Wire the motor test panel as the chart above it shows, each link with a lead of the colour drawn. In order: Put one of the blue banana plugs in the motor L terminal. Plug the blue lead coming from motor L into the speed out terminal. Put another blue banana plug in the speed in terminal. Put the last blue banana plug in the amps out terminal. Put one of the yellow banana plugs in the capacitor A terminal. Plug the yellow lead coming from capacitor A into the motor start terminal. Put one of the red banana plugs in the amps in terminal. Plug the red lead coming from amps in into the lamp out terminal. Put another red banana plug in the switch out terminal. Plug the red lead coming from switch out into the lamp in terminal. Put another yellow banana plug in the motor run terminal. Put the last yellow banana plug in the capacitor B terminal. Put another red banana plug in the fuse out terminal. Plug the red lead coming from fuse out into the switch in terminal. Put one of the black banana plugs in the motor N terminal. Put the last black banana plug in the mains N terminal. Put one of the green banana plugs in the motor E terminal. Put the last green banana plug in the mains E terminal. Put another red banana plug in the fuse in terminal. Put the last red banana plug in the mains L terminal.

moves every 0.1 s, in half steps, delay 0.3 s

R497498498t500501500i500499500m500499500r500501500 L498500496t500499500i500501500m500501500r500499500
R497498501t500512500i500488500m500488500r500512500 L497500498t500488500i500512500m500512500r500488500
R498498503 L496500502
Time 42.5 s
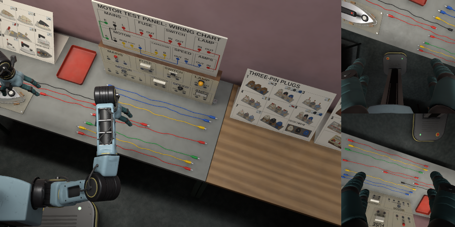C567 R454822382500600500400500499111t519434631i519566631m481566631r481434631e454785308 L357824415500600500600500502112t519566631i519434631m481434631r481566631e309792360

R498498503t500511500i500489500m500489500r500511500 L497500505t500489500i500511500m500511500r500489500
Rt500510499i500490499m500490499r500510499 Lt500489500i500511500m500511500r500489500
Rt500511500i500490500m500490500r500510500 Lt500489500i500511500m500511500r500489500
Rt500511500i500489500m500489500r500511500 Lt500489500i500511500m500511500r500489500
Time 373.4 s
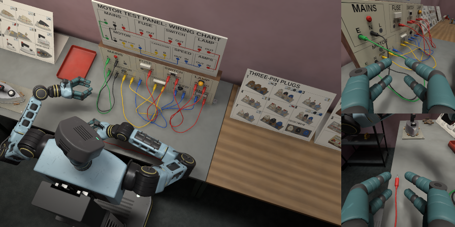C567 R411897398414547521525503597022t519480631i519519631m481519631r481480631e527881350 L412880447592529528529500404022t519519631i519481631m481481631r481519631e332885365

R490490501
hold
hold
hold
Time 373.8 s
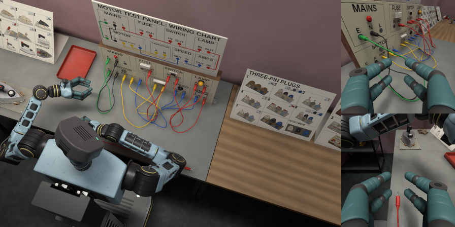C567 R402891400414543527530500595022t519480631i519519631m481519631r481480631e516887352 L412880447592529528529500404022t519519631i519481631m481481631r481519631e332885365

hold
hold
R502500497
hold
hold
R502498497
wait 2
R508506496
R513518494
R509548497500502500500
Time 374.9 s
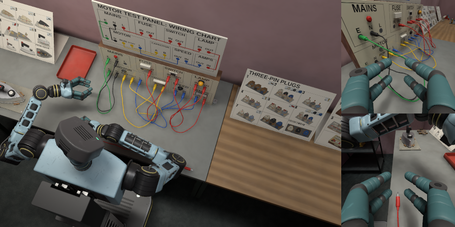C567 R402891399414542528530500595022t518480631i519519631m481519631r481480631e516887352 L412880447592529528529500404022t519519631i519481631m481481631r481519631e332885365

R501574498
R494578501
R494562498
R496534499
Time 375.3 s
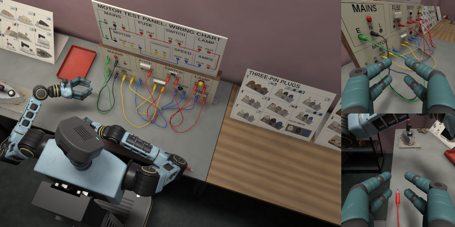C567 R403896399414542528531500595022t519480631i519519631m481519631r481480631e518887350 L412880447592529528529500404022t519519631i519481631m481481631r481519631e332885365

hold
hold
hold
R499508497501498498500t500501500
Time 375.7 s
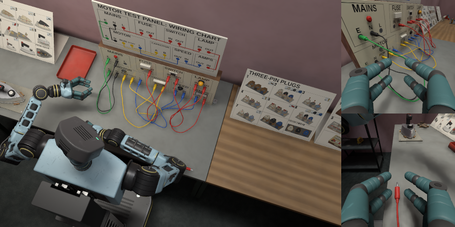C567 R402906400414542528531500595022t519480631i519519631m481519631r481480631e517889347 L412880447592529528529500404022t519519631i519481631m481481631r481519631e332885365

R498518496t500507498i500489497m500489497r500511497
R497528498500496500500t500503500i500498500m500498500r500503500
R497532498t500510496i500485494m500485494r500516494
R499528497t500498501i500502501m500502501r500498501
R501520496i500503501m500503501
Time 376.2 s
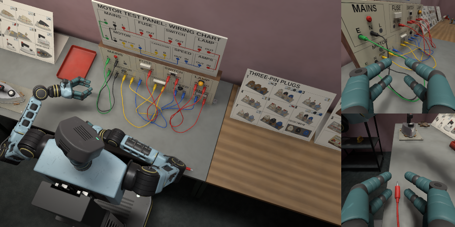C567 R402907399414543528531500595020t519482631i519518631m481518631r481481631e516889348 L412880447592529528529500404022t519519631i519481631m481481631r481519631e332885365

Ri500507503m500507503r500492503
Rt500498501m500506502r500494502
Rm500503501r500497501
Rt500504500i500496501m500498501r500503501
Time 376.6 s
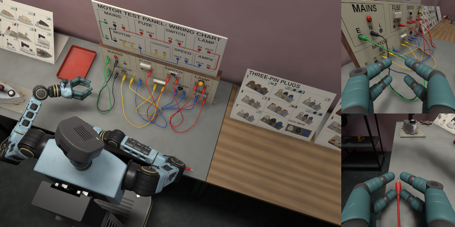C567 R402912399413542527529500596011t519485630i519513629m481513629r481487629e516889348 L412880447592529528529500404022t519519631i519481631m481481631r481519631e332885365

hold
Rt500505500i500495500m500496500r500505500
Rt500504500i500494500m500495500r500506500
Rt500504501i500494500m500494500r500506500
Rt500505500i500495500m500497500r500504500
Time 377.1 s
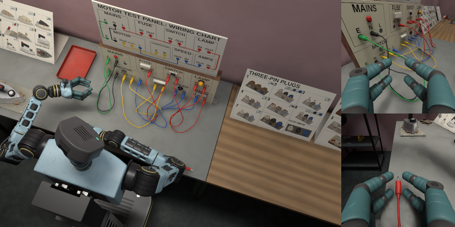C567 R402913399413542527529500596012t518486631i519514631m481515631r481485631e516889347 L412880447592529528529500404022t519519631i519481631m481481631r481519631e332885365

Rt500505500i500494500m500500499r500501499
R500502500t500502499i500498499m500496498r500504498
Rt500502498i500495497m500492497r500509496
Rt500501499i500497498m500493498r500508498
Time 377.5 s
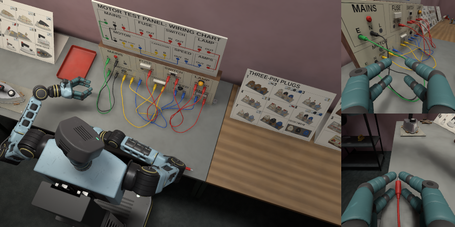C567 R402912399413542526529500596001t518490631i519508631m481513632r481487632e516889347 L412880447592529528529500404022t519519631i519481631m481481631r481519631e332885365

Rt500499500i500501499m500495499r500505499
Rt500498501i500504501m500497500r500503500
Rr500503499
Rr500504498
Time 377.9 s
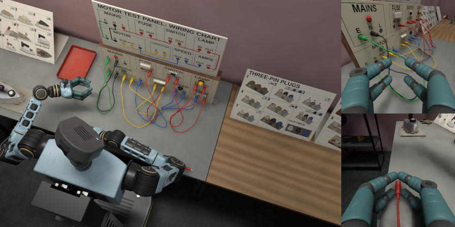C567 R401913399413542526529500596000t518492630i519506630m481512631r481487632e516889348 L412880447592529528529500404022t519519631i519481631m481481631r481519631e332885365

Rm500496499r500505498
hold
Rm500495499r500506498
R501498498r500507498
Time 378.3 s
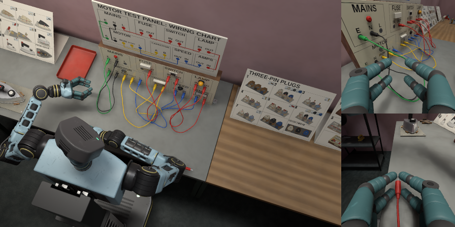C567 R402913399413542526529500596002t518491631i519509631m481512632r481487632e516889348 L412880447592529528529500404022t519519631i519481631m481481631r481519631e332885365

R503484499m500494498r500508498
R507464504503502499500
R519438515508512498500m500493497r500508497e506498494
R533422526514524497500r500509497
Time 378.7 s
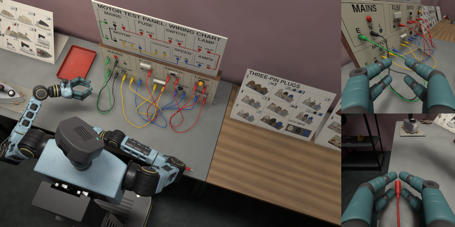C567 R402913399413542527529500596002t518491631i519509631m481512632r481487632e516889348 L412880447592529528529500404022t519519631i519481631m481481631r481519631e332885365

R547416541519536496500m500492497
R556418549523544494500r500510496
R565426555525548490500m500491497
R568434557525550490500r500510496
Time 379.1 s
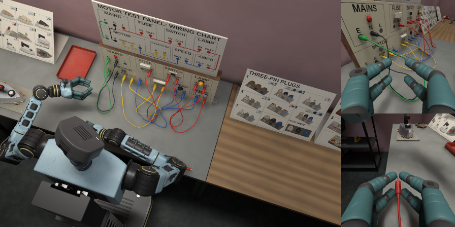C567 R404904402416542533535496594002t518490631i519509631m481512632r481488632e517889346 L412880447592529528529500404022t519519631i519481631m481481631r481519631e332885365

R571440559525550488500m500490496r500511496
R572444557523550487500
R572448557523550484500m500489495r500511495e465516491
R574452556522552481500e461512501
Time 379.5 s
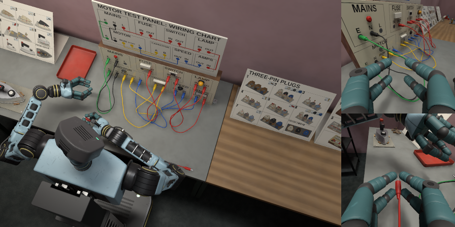C567 R415891412430540559557482580003t518490631i519509631m481513632r481488632e514893340 L412880447592529528529500404022t519519631i519481631m481481631r481519631e332885365

R574456556520552480500m500488495r500512495e458510509
R575458554519552479500r500512495e457508515
R573462553517552478500m500487495e456506524
R573464553515552477500r500513495
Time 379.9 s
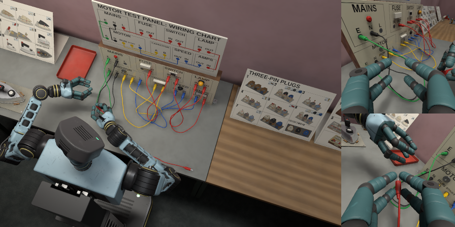C567 R427882422453536581575467558003t518490631i519509631m481512632r481488632e509895338 L412880447592529528529500404022t519519631i519481631m481481631r481519631e332885365

R573466553514552476500m500486494r500513494
R576470552510552473500
R576474552508552474500m500485494r500514494
R575478554506554473500e465484553
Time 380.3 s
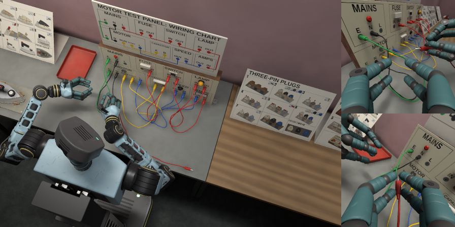C567 R441875433484531594583452530003t518490631i519509631m481512632r481488632e502896341 L412880447592529528529500404022t519519631i519481631m481481631r481519631e332885365

R574484556504552472500e469478558
R571490559503550473500m500484494r500515494e471476558
R564500559501544477500m500484493r500515493e476476551
R555510555500536481500
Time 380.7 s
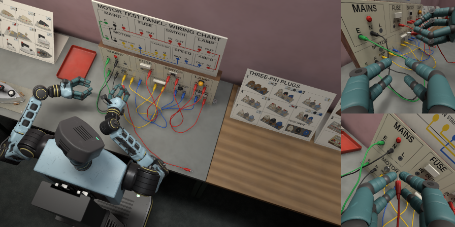C567 R454871442518526595579439502003t518490631i519509631m481512632r481488632e496895348 L412880447592529528529500404022t519519631i519481631m481481631r481519631e332885365

R540514545m500483493r500516493
R524514533499510494500
R512510518m500483492r500517492
Rm500482492
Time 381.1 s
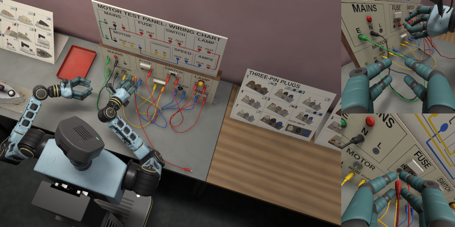C567 R465870452543521588569429483003t518490631i519509631m481512632r481488632e491891357 L412880447592529528529500404022t519519631i519481631m481481631r481519631e332885365

hold
Rr500518492
Rm500481491
R501500498r500518491
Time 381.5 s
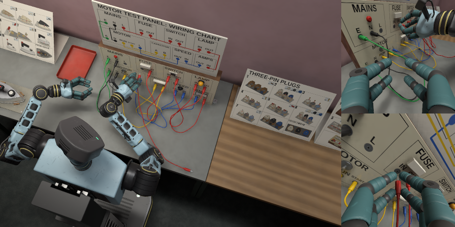C567 R470872457550520584565427479003t518490631i519509631m481512632r481488632e491890359 L412880447592529528529500404022t519519631i519481631m481481631r481519631e332885365

R504500505r500519491
R507502514
R509502523502500501500m500480490
R510502525r500520491
R510500521
R506498516m500479490r500520490
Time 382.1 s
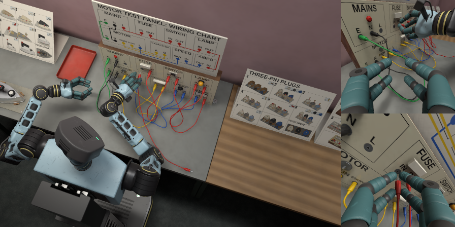C567 R470873459550520584565427479003t518490631i519509631m481512632r481488632e491890360 L412880447592529528529500404022t519519631i519481631m481481631r481519631e332885365

R502496511r500521490
R499494509m500479489
R500494507r500521489
R502496508r500522489
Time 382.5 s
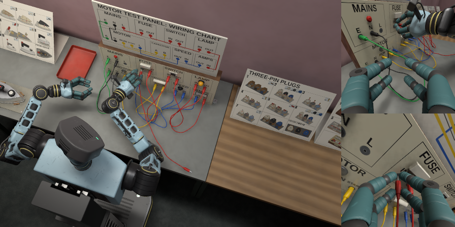C567 R471873463550519584565427478003t518490631i519509631m481511632r481488632e491888361 L412880447592529528529500404022t519519631i519481631m481481631r481519631e332885365

R503496507m500478489
hold
hold
Rr500523489
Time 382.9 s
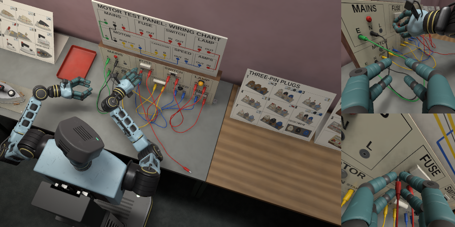C567 R471872464550519584565427478003t518490631i519509631m481511631r481488632e490887363 L412880447592529528529500404022t519519631i519481631m481481631r481519631e332885365

Rr500523489
Rm500477488r500523488
R502498504r500524488
R503496507
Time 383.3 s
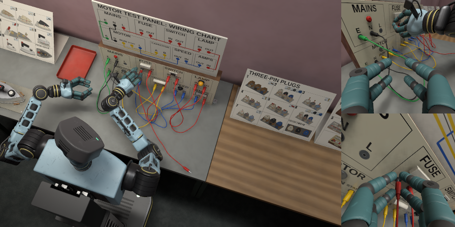C567 R471872464550520584565427478003t518490631i519509631m481511631r481488632e489887363 L412880447592529528529500404022t519519631i519481631m481481631r481519631e332885365

R503498509m500476488r500524487
R505498511r500525487
R507500514
R509500515r500525487
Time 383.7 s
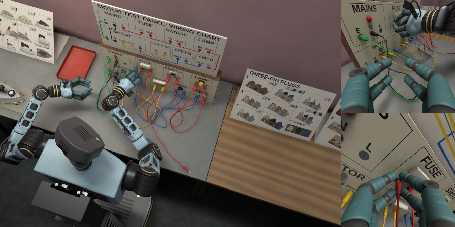C567 R471872465550520584565427478003t518490631i519509631m481511631r481488632e489887363 L412880447592529528529500404022t519519631i519481631m481481631r481519631e332885365

R510500518
R511502519m500475488
R510502518m500475487r500526486
hold
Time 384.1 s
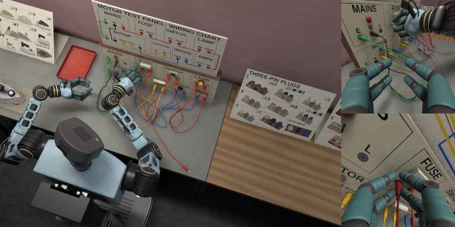C567 R471872466550520584565427478003t518490631i519509631m481511631r481489631e489886364 L412879447592529528529500404022t519519631i519481631m481481631r481519631e332885365

Rm500474487
R508502513r500526486
hold
Rm500474486r500527486
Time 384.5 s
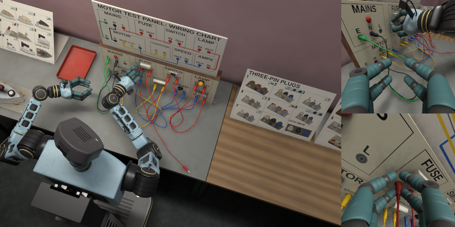C567 R472872467551520584565427478003t518490631i519509631m481511631r481489631e489886365 L412879446592529528529501404022t519519631i519481631m481481631r481519631e332885365

R508502510m500473486
R504500505
R501500498t500494500i500506500m500478488r500522488
R501498498500500500500t500484500i500517500m500490491r500510491
R501498498m500493492r500508492
Rm500495492r500505492
Rm500497495r500503495
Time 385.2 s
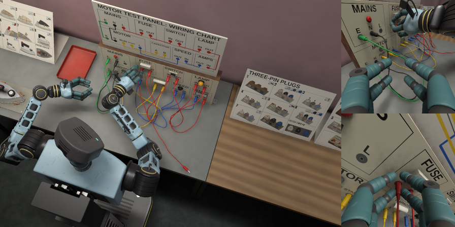C567 R471872467550520584565427478007t518488631i519512631m481511631r481489631e489886365 L412879447592529528529500404022t519519631i519481631m481481631r481519631e332885365

Ri500505500m500499497r500500497
Ri500506500m500501499r500498499
Ri500506500m500503500r500496500
Ri500506501m500505502r500493502
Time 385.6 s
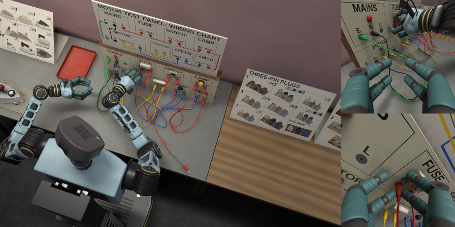C567 R472872468550520584565427479031t518475631i519522631m481513627r481488626e489886365 L412880447592529528529500404022t519519631i519481631m481481631r481519631e332885365

Ri500506501m500510504r500490504
Rm500510505r500490505
R503500495i500506501
R501498491m500505502
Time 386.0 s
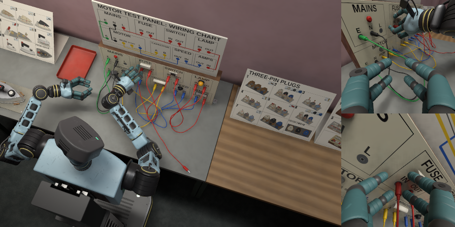C567 R471872467550520584565427478034t518474631i519525630m481516627r481483627e489886364 L412880447592529528529500404022t519519631i519481631m481481631r481519631e332885364

R493494478i500506501r500498501e505502496
R486486462501496503500i500506501 L502496497
R484472444504486512500r500499500 L510482499
R490462431506472523500i500498500 L522462503
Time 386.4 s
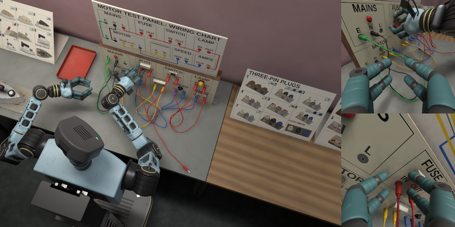C567 R471872467550520584565427478035t518474631i519525631m481525631r481475631e489886364 L412880447592529528529500404022t519519631i519481631m481481631r481519631e332885365

R504456428507462533500i500496500 L547430509
R522454431506458538500 L573412517
R536456438504456538500e575518437 L596426522
R546458444504456538500e586508439 L602458524498502499500
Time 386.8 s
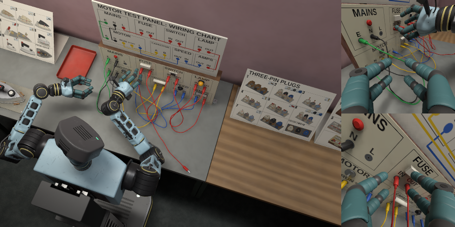C567 R468868459543522588571431482039t518474631i519530631m481526631r481474631e492889360 L414877447592529528529500404022t519519631i519481631m481481631r481519631e332884366

R556462448499456538500 L583492519
R562464450497456537500 L557510511
R570466452496456536500 L530512505
R575470456493456536500t500506500i500494500m500495500r500505500
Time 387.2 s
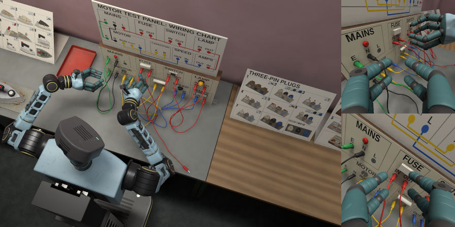C567 R474860448510526596588452504036t518474631i519526631m481526631r481474631e504893349 L430865452592530527528500404022t519519631i519481631m481481631r481519631e334882382

R584474457491456535500 L504502498
R591476460490458534500i500494500m500495500r500505500
R600478461486460532500t500503499i500495499m500495499r500505499
R606480459485462531500t500510497i500485495m500485496r500514496
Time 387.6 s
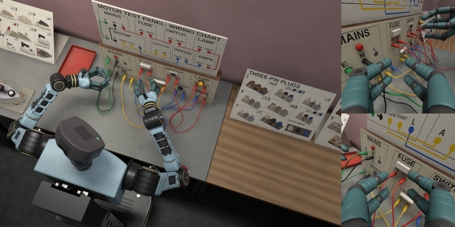C567 R485856440479529593591472530031t518477631i519524631m481524631r481476631e520891338 L435867453592529526528499404022t519519631i519481631m481481631r481519631e338883387

R606482459488468526500t500500499i500499500m500499500r500501500
R600486458491474521500t500498501r500499501
R579490461
R553494468498492506500i500504501m500503501
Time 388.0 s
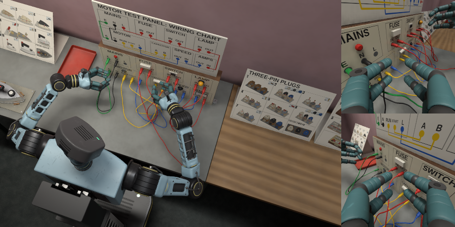C567 R501853433452531582585492552013t519485630i519514630m481515630r481484630e534882327 L436867453592529526528499404022t519519631i519481631m481481631r481519631e339883387

R528496480
R511498491
hold
hold
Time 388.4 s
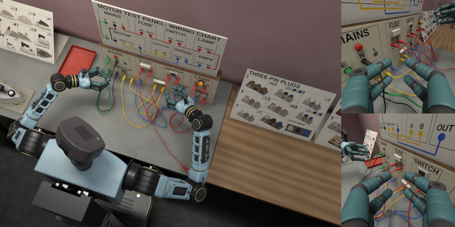C567 R514852427443529577580500560022t518480631i519519631m481519631r481481631e537879322 L436867453592529526528499404022t519519631i519481631m481481631r481519631e339883387

R499498497
B500499500
B497492500
B493478500
B488463501
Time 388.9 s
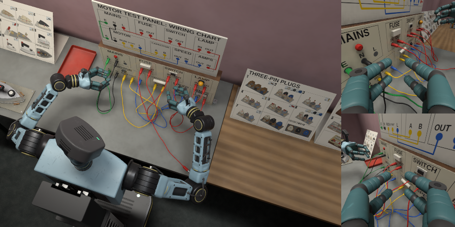C567 R515852426443529577580500560023t518480631i519519631m481519631r481481631e538879322 L436867453592529527528499404022t519519631i519481631m481481631r481519631e339883387

B485453501
B483447501
B483447500
B485453501
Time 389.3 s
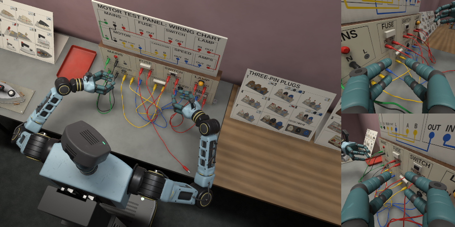C567 R523852420443529577580500560023t518480631i519519631m481519631r481481631e545879316 L444867447592529527528499404022t519519631i519481631m481481631r481519631e346883381

B489465501
B494479500
hold
hold
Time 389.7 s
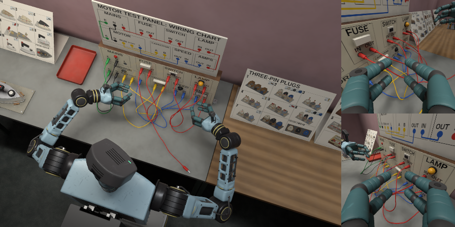C567 R542852406442529577580500560023t518480631i519519631m481519631r481481631e563879304 L463867433592530527528500404022t519519631i519481631m481481631r481519631e364883368

hold
hold
hold
hold
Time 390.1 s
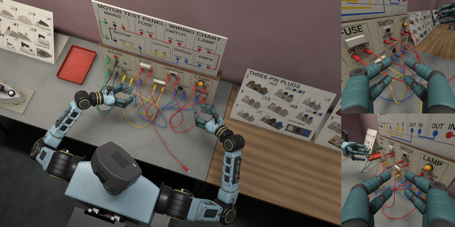C567 R544852405443529576580500560023t518480631i519519631m481519631r481481631e568879301 L465867432592529527528499404022t519519631i519481631m481481631r481519631e368883365

hold
hold
hold
hold
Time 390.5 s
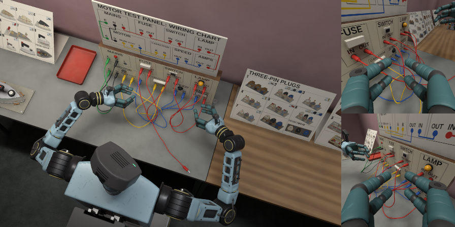C567 R544852405442529577580500560023t518480631i519519631m481519631r481481631e567879300 L465867431592529527528499404022t519519631i519481631m481481631r481519631e368883365

hold
L511502483
L526508467
L553516437500504500500
L575524411500510500500
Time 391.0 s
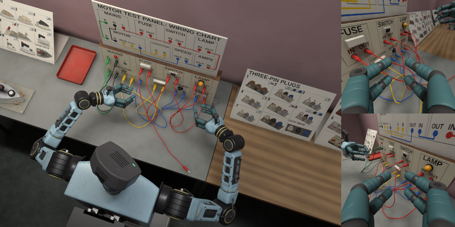C567 R544852405443529577580500560023t518480631i519519631m481519631r481481631e567879300 L465867432592529527528499404022t519519631i519481631m481481631r481519631e368883365

L592528393501520503500
L599532386499528504500
L602532385499538504500
L601534387499544504500
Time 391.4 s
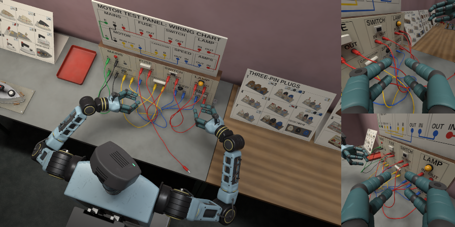C567 R544852405443529577580500560023t518480631i519519631m481519631r481481631e567879300 L471869425592529526527499404022t519519631i519481631m481481631r481519631e370885363

L598536387498548506500
L594538390500552507500
L592540393502556508500
L590540396502558508500
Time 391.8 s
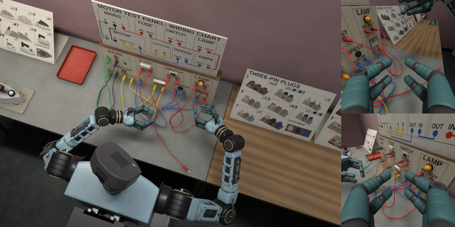C567 R544852405443529577580500560023t518480631i519519631m481519631r481481631e567879300 L491876403595532507508500400022t519519631i519481631m481481631r481519631e379889364

L588544400503560507500
L585548403503560507500
L583556406504560508500
L578562410504560508500
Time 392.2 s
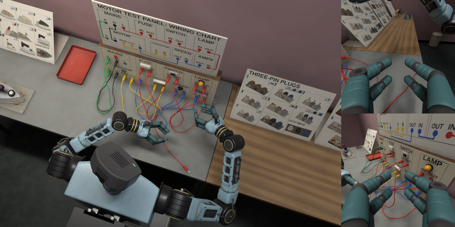C567 R544852405443529577580500560023t518480631i519519631m481519631r481481631e567879300 L508883385591536478476500403022t519519631i519481631m481481631r481519631e392891369

L568572423506550506500
L555576435504538505500
L536568457503522502500
L519550474
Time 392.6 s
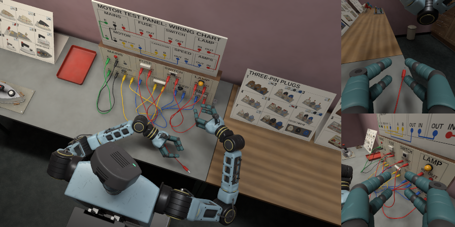C567 R544852405443529577580500560023t518480631i519519631m481519631r481481631e567879300 L521891370578540452448500415022t519519631i519481631m481481631r481519631e410890374

L507530490
hold
L498504499
hold
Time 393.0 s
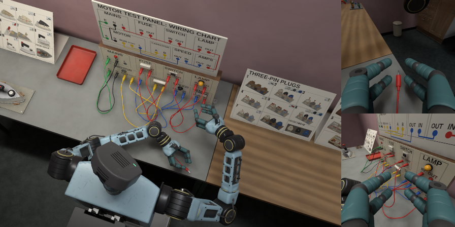C567 R545852405443529577580500560023t518480631i519519631m481519631r481481631e567879300 L530904359565542437430500428022t519519631i519481631m481481631r481519631e421889372

hold
L498508499t500499500
L497520498t500493497i500509497m500509497r500491497
L497528498498500499500t500498500i500502500m500502500r500498500
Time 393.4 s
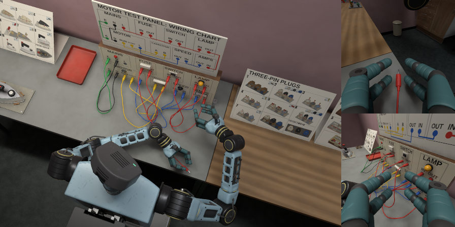C567 R544852405442529577580500560023t518480631i519519631m481519631r481481631e567879300 L531906358565543437431500428022t519519631i519481631m481481631r481519631e421890372

L497532498t500492497i500512496m500512496r500488496
L496526499t500502501i500498501m500498501r500502501
L497518501
L498510499m500495502r500505502
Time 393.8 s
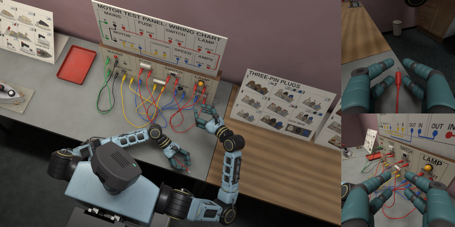C567 R544852405442529577580500560023t518480631i519519631m481519631r481481631e567879300 L530909358565542437431500428014t519516630i519485630m481485630r481515630e421890371

L498504499
Lm500499501
Lt500496501i500503501m500503501r500497501
hold
